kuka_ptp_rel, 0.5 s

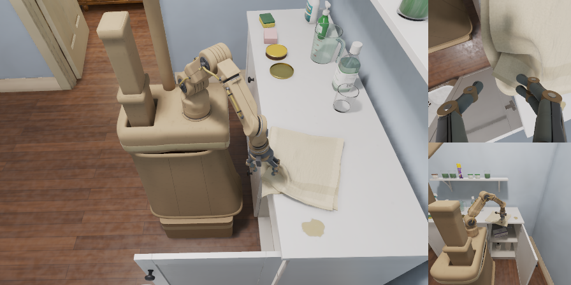R joints 55 33 97 0 50 -63, 293 -275 911, 20 -2 -98, 95 -25 20, 47, tips 0 -31 122, 10 30 123, -10 30 123. Torso joints 430. Camera 156 -805 1749, -3 61 -79, 100 -1 -4

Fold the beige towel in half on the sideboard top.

PTP_REL {A1 10.71, A2 3.20, A3 9.71, A4 38.49, A5 -7.89, A6 -51.80}
GRIP(47.8)
